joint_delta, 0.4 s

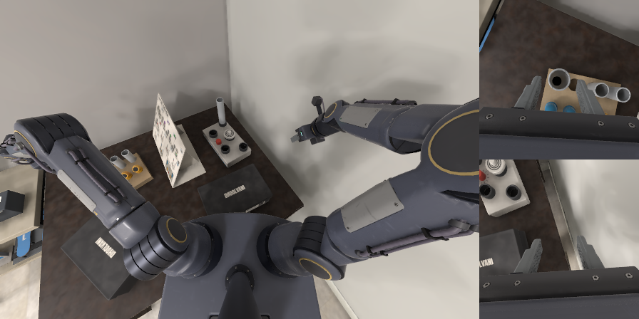R joints -53 16 -66 117 14 31 -41, 451 -245 337, 40 13 -91, 30 -95 0, 53. L joints 34 47 -51 62 50 42 -40, 400 767 238, 31 35 -89, 75 -66 0, 53. Torso joints 589. Base. Head 0 59. Camera 40 2 847, 52 0 -86, 0 -100 0

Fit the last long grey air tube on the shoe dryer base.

L504503504499503495496500 B500500500
